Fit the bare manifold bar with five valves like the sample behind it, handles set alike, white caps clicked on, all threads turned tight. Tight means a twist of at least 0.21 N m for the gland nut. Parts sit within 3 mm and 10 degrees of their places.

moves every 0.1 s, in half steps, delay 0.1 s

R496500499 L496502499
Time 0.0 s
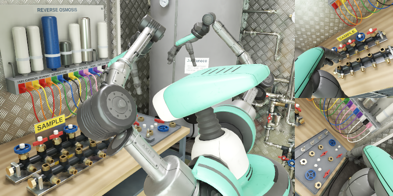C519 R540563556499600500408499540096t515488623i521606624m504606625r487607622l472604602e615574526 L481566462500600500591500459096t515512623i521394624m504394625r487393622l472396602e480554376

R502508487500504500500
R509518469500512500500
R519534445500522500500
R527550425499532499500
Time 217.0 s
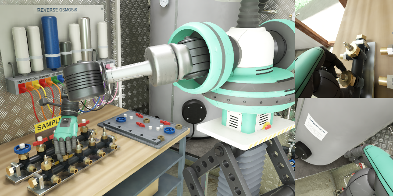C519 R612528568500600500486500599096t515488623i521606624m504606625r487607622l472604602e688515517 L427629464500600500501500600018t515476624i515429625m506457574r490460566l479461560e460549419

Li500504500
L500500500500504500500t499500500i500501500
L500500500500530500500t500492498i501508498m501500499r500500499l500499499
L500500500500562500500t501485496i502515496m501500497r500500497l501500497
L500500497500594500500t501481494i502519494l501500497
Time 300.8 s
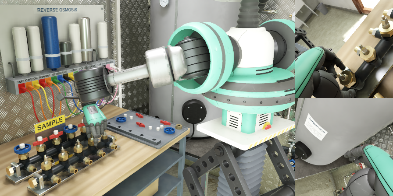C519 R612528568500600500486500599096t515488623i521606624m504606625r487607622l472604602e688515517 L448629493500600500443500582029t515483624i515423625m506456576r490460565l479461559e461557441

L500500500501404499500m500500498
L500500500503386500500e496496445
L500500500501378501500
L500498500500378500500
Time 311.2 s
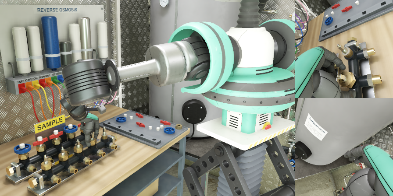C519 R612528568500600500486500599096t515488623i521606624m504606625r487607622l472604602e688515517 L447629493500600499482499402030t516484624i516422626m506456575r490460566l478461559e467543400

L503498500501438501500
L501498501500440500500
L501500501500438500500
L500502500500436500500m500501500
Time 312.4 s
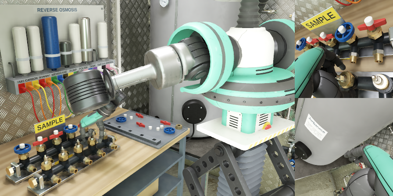C519 R612528568500600500486500599096t515488623i521606624m504606625r487607622l472604602e688515517 L447628493500600502600500503030t516484624i516422626m506457574r490460566l478461559e464554411

L504500501496426499500
L504500501496462499500
hold
L501500501497498500500
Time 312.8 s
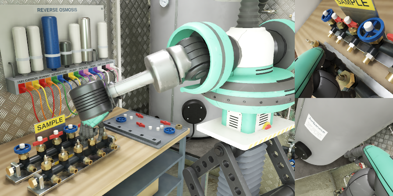C519 R612528568500600500486500599096t515488623i521606624m504606625r487607622l472604602e688515517 L447628493500600501585500553030t516484624i516422626m506456574r490460566l478461559e464562423

hold
hold
Lt499495500i499505500
L501502499
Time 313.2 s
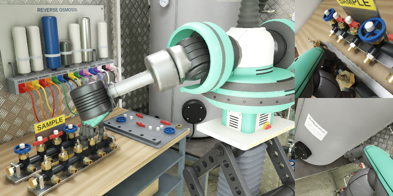C519 R612528568500600500486500599096t515488623i521606624m504606625r487607622l472604602e688515517 L447628493499600501584500554029t516484624i515422626m506457574r490460566l478461559e464563423

Lt500495500i500506500
Lt500496500i500507500m500500501
L501502501t500496500i500507500
L500504500t500496500i500507500
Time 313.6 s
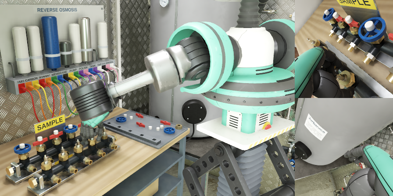C519 R612528568500600500486500599096t515488623i521606624m504606625r487607622l472604602e688515517 L447628492500600500584500554019t515478624i515430626m506457574r490460566l478461559e464563423

Lt500496500i500502499
Lt500495500
L501504501t500496499i501508498m500499500
L501504501499506499500t501490497i502516496m500500498r500500498l501499498
L501504501499530499500t501483495i503523494m500500497r500500497
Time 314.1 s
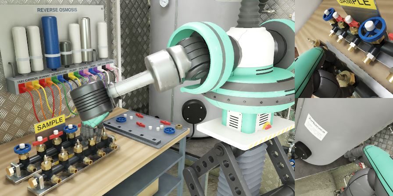C519 R612528568500600500486500599096t515488623i521606624m504606625r487607622l472604602e688515517 L447629492499600500584500554016t515474625i515431625m506457573r490460566l478461559e464563423

L501502501500560500500t501481494i503523493m500500497r500500497l501499497
L501502501501590499500m500500497r500500497
L501502501500610497500m500500497r500500497l500500498
L501502501499620499500t502481495m500500497r500500497l500500498
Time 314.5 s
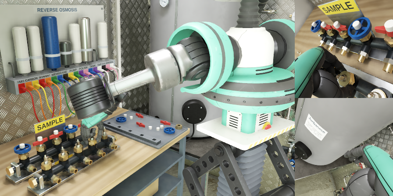C519 R612528568500600500486500599096t515488623i521606624m504606625r487607622l472604602e688515517 L447629493500600500598500520014t515474624i515434625m506456570r490460563l479460556e464558415

L501502501500620500500m500500497r500500497l500500498
L503502500501616499500
L503504500500610497500m500500497r500499497l500499498
L503504500500594497500
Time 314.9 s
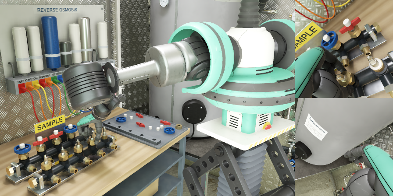C519 R612528568500600500486500599096t515488623i521606624m504606625r487607622l472604602e688515517 L447629493499600499581500442014t515474624i515434625m506456566r490460559l479460554e467545400

L503502500501578499500
L503502500503568497500m500499498r499499499l500499498
L501502499500562497500
L500502500500558497500
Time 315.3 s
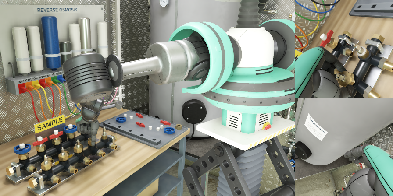C519 R612528568500600500486500599096t515488623i521606624m504606625r487607622l472604602e688515517 L447629493499600500535500406015t515474624i515434625m506456564r490459557l478459552e468540396

L501502501499558499500r500498499
L501502501500562500500
L503502500499572499500
L503502500500582497500
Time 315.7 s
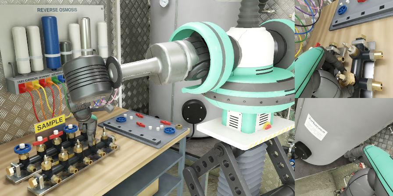C519 R612528568500600500486500599096t515488623i521606624m504606625r487607622l472604602e688515517 L447629493499600500494500400015t516474624i515434625m506455563r490457556l478458551e467542398

L501502501500596497500e481536552
L501502501500610497500
L501502501499618499500
L503502500499620499500t499480494
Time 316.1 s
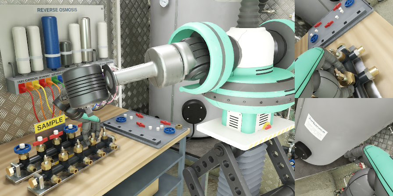C519 R612528568500600500486500599096t515488623i521606624m504606625r487607622l472604602e688515517 L447629493499600500444500417015t516475624i515434625m506455563r490457556l478458550e464549408

L503502500497622500500e486532603
L501500499497622500500
L500500500497622500500
L500502500497622500500
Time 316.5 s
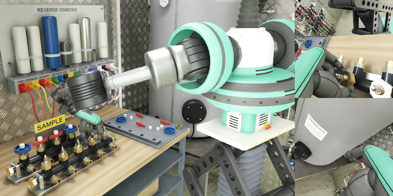C519 R612528568500600500486500599096t515488623i521606624m504606625r487607622l472604602e688515517 L447629493500600501400500497015t516475624i515435625m506455562r490457556l478458550e461556427

L500500500499612501500
L499500501499596501500e501494547
L499500501496568501500
L500500503496534501500
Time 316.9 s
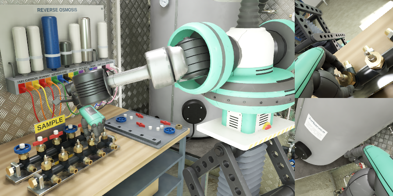C519 R612528568500600500486500599096t515488623i521606624m504606625r487607622l472604602e688515517 L447629492501600501426500567015t516475624i515434625m506455562r490457556l478458550e461557439

L500500503499510501500
hold
hold
Lt499489498i502511498
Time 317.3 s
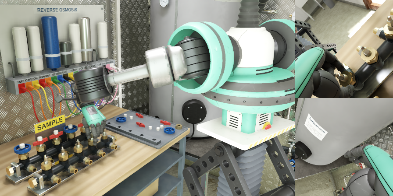C519 R612528568500600500486500599096t515488623i521606624m504606625r487607622l472604602e688515517 L447629492500600500437500577015t516475624i515434625m506455562r490457556l478458550e461557441

Lt501500500i500501500
Lt500501500i500499500
Lt500502500i500499500
Lt499502500i500499500
Lt499503500i500498500
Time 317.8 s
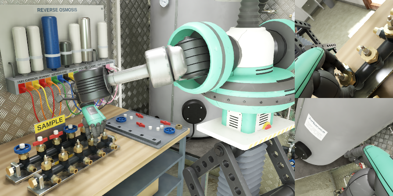C519 R612528568500600500486500599096t515488623i521606624m504606625r487607622l472604602e688515517 L448629493500600500437500577018t517476624i515432626m506455562r490457556l478458550e461557441

Lt499508500i500491499m500501504r500502503l500501503
Lt499506500i500490499m500501506r500501503
Li500494500m500500506r500502506l501502506
Lm500500506r500501504l500501503
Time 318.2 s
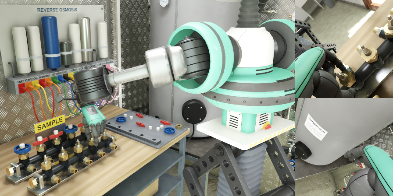C519 R612528568500600500486500599096t515488623i521606624m504606625r487607622l472604602e688515517 L447629493500600500437500577028t516483624i515424625m506456566r490458558l478459553e461557441

Lm500500506l501502503
Lr500500502l501501503
Li500501500r500500502
L499498499m500500502r500500502
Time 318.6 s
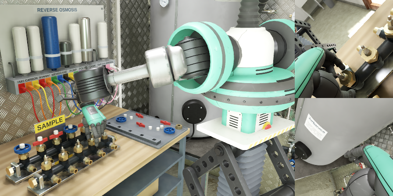C519 R612528568500600500486500599096t515488623i521606624m504606625r487607622l472604602e688515517 L447629493500600500437500577030t515484624i515422626m506456573r490459563l479461558e461557441

L500496500500484500500r500500502l500500501
L500494500500454500500
L501496501500422500500r500501501
L500498500500398500500
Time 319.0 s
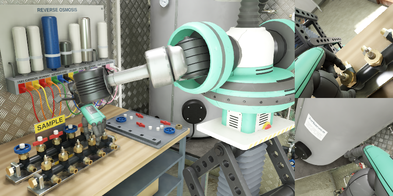C519 R612528568500600500486500599096t515488623i521606624m504606625r487607622l472604602e688515517 L448628493500600500422500563030t515484624i515423626m506456575r490459565l479461559e461557440

L500500500501384501500e496496434
L500500500503378500500
L500498500503378500500
L501498499501378499500
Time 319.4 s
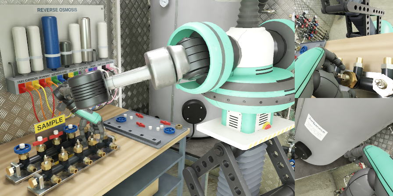C519 R612528568500600500486500599096t515488623i521606624m504606625r487607622l472604602e688515517 L448629493499600500401499487030t515484624i515423626m506456575r490460566l479461559e461556428

L501498499501378499500
L500500500501378501500
L500500500501386501500
L500498500503400500500
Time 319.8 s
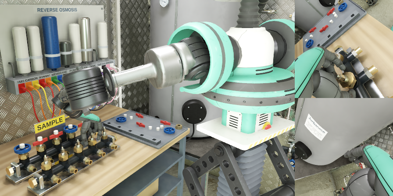C519 R612528568500600500486500599096t515488623i521606624m504606625r487607622l472604602e688515517 L447629493500600499444499417029t515484624i515423626m506456575r490460566l479461559e464550408

L501500499503412500500
L501500499501428501500
L503500500501446501500
L501498501501468501500
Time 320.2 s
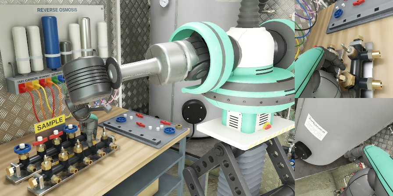C519 R612528568500600500486500599096t515488623i521606624m504606625r487607622l472604602e688515517 L447628493500600500498500400029t515484624i515423626m506456575r490460566l479461559e467542398

hold
Lm500500499
hold
Lt499498500i500504500
L499500501t499495500i500506500
L497502500t500495500i501506500
